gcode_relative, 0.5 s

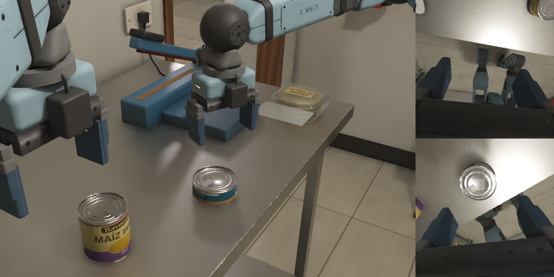R 576 -157 137, 0 0 -100, -45 -89 0, 94. L 547 221 265, 0 0 -100, 0 -100 0, 94. Camera 215 469 521, 46 -74 -49, -85 -53 0

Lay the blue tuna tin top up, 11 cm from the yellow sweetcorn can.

T1 G91 G1 X-7.7 Y19.4 Z-60.9 A-0.3 B0.0 C-8.1 S94.0
